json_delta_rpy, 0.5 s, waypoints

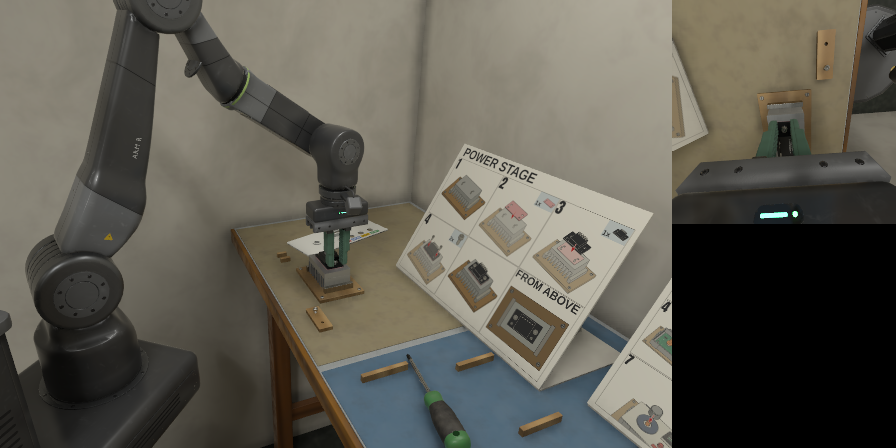R 382 -319 70, 0 0 -100, -66 75 0, 18. Camera -439 -569 518, 88 27 -40, 30 -95 1

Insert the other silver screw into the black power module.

{"arm": {"position": {"x": -75.8, "y": 7.7, "z": 10.0}, "rotation": {"roll": 0.1, "pitch": 0.0, "yaw": 0.0}, "grip": 0.21}}
